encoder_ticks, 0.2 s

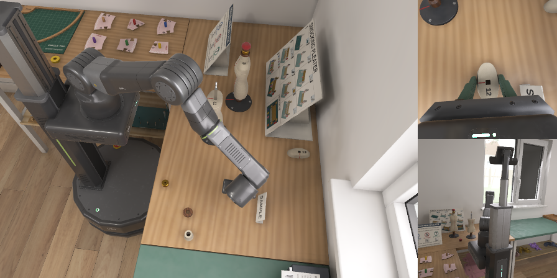R joints 27 71 54 27 70 53, 610 -241 23, 3 47 -88, 100 -7 0, 51. Torso joints 502. Base. Camera 541 -737 1096, -5 54 -84, 99 11 1
2359,2850,2666,2361,2840,2656,51,502,0,0,2048

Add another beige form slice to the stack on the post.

2352,2797,2698,2359,2856,2672,39,502,0,0,2048
